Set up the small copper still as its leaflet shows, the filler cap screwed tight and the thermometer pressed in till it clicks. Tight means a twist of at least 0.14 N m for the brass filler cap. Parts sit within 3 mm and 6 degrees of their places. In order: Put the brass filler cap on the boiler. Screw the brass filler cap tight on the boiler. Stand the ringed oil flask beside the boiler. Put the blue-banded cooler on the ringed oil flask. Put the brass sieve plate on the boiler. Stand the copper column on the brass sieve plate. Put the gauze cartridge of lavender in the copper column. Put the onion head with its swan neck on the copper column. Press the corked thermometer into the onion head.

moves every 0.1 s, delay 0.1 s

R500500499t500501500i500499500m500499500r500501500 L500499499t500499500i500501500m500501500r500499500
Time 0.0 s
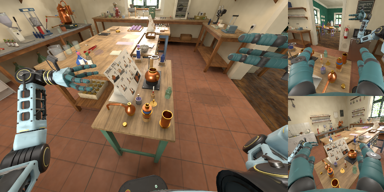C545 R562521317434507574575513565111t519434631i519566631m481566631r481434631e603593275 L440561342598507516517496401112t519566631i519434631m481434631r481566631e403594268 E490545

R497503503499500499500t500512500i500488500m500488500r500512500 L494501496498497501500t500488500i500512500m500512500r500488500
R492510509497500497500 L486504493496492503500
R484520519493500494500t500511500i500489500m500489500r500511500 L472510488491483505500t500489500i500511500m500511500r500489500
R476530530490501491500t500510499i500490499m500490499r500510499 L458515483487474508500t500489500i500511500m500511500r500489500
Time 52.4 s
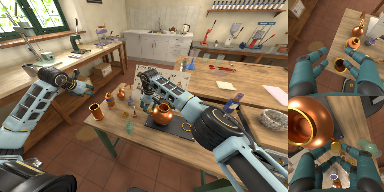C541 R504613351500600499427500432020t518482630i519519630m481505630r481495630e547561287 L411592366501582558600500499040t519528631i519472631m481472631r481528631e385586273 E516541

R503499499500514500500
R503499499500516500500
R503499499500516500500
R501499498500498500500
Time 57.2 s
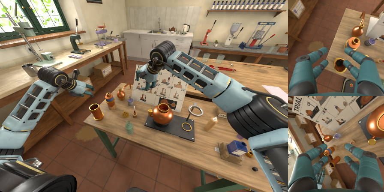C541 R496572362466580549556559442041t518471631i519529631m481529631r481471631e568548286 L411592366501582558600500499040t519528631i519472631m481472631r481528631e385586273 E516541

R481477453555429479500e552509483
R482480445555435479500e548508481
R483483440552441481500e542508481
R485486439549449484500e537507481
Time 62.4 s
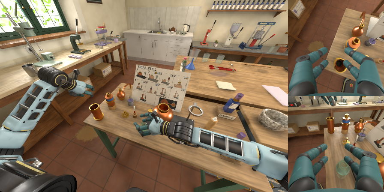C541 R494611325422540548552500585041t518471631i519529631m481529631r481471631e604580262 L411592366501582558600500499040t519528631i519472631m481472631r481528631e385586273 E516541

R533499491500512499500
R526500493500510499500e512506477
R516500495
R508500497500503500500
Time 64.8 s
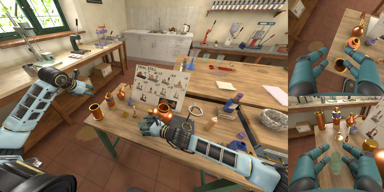C541 R497620330430541558564500577029t518478631i519523631m481523631r481477631e601591257 L411592366501582558600500499040t519528631i519472631m481472631r481528631e385586273 E516541

Rt500504500i500496500m500496500r500504500
Rt500504500i500496500m500496500r500504500
Rt500504500i500496500m500501500r500501500
Rt501504500i500496500m500501500r500499500
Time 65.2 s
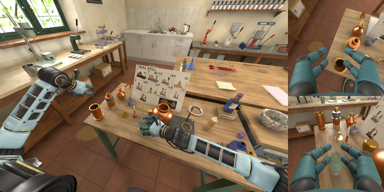C541 R497620330430541559564500577020t518483631i519519631m481521631r481480631e600591258 L411592366501582558600500499040t519528631i519472631m481472631r481528631e385586273 E516541

Rt501504500i500496500
Rt500504500i500501500
Rt500504500
Rt500504500
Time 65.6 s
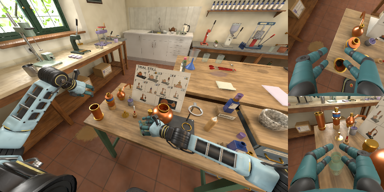C541 R497620330430541559564500577012t519487631i519516631m481522631r481479631e600591258 L411592366501582558600500499040t519528631i519472631m481472631r481528631e385586273 E516541

Rt500504500
Rt500504500
R500500499500500501500t500504500
Rt500504500
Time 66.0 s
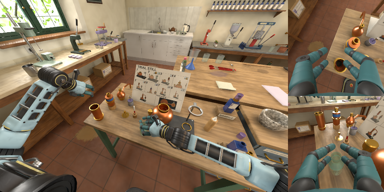C541 R497620330430541559564500577009t519493631i519518631m481522631r481479631e600591258 L411592366501582558600500499040t519528631i519472631m481472631r481528631e385586273 E516541

Rt500501499i500496499m500495499r500504499
Rt500506497i500488496m500487496r500513496
Rt500511494i500479492m500478492r500522492
R501498499t500514493i500477489m500474489r500526489
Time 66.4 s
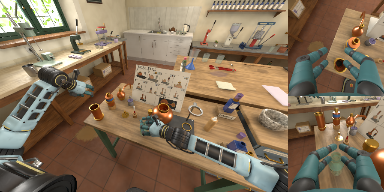C541 R497620330430541559564500577000t519497629i519512629m481520631r481481631e600591258 L411592366501582558600500499040t519528631i519472631m481472631r481528631e385586273 E516541

R501494498t500511494i500482491
R501487498
R501478498m500475489
R501471499
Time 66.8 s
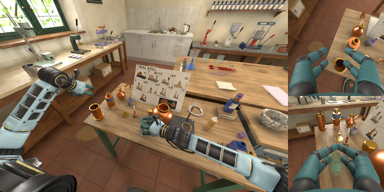C541 R497618330430541559564500577000t519498628i519509628m481519631r481482630e600591258 L411592366501582558600500499040t519528631i519472631m481472631r481528631e385586273 E516541

R501468499
R500470499
R500478499
hold
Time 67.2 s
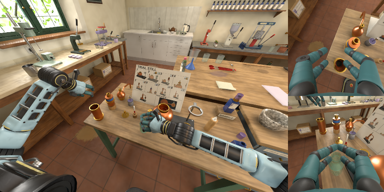C541 R497609330430541559564500577000t519498628i519509628m481519631r481482630e602587259 L411592366501582558600500499040t519528631i519472631m481472631r481528631e385586273 E516541

hold
hold
hold
hold
hold
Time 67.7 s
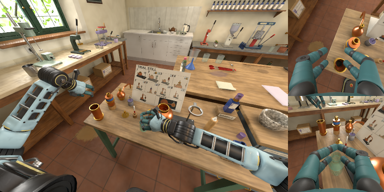C541 R497607330430541559564500577000t519498628i519509628m481519631r481482630e602586260 L411592366501582558600500499040t519528631i519472631m481472631r481528631e385586273 E516541

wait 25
R509499495500501500500
R519499491500503500500
R534498485500505500500
R546498480500506500500e531490463
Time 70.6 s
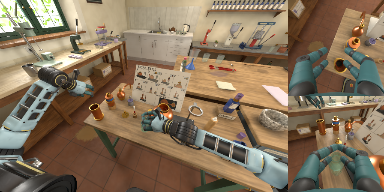C541 R500607329431541560565500576000t519498628i519509628m481519631r481482630e604585259 L411593366501582558600500499040t519528631i519472631m481472631r481528631e385586273 E516541

R557498476500507500500e537484452
R563498473500508500500e538478444
R567499471500509500500e536473437
R569499470500509500500
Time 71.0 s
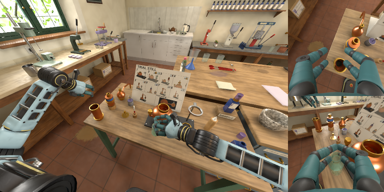C541 R517606322436541565571501570000t519498628i519509628m481519631r481482630e614582246 L411592366501582558600500499040t519528631i519472631m481472631r481528631e385586273 E516541

R570499470500509500500
R570498470500509500500
R571498475499509500500
R571499480499509500500
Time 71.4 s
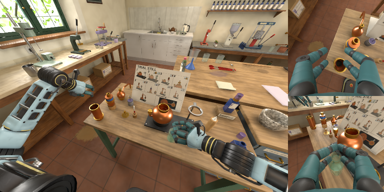C541 R538606314442541571578501563000t519498628i519509628m481519631r481482630e623571224 L411592366501582558600500499040t519528631i519472631m481472631r481528631e385586273 E516541

R566499490499508500500
R561499499500507500500
R556498507500507500500
R556498514500506500500
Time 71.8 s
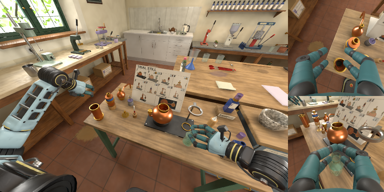C541 R558606311448542574582501557000t519498628i519509628m481519631r481482630e624559208 L411592366501582558600500499040t519528631i519472631m481472631r481528631e385586274 E516541

R555498518501506500500
R548501521501505500500
R537506523501504500500
R521513523501503500500
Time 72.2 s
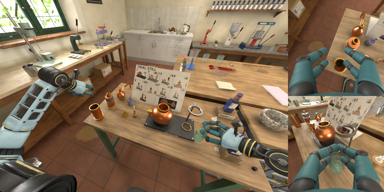C541 R574606317452542577585501552000t519498628i519509628m481519631r481482630e623557205 L411592366501582558600500499040t519528631i519472631m481472631r481528631e385586274 E516541

R508517521
R500515515
R498510508
hold
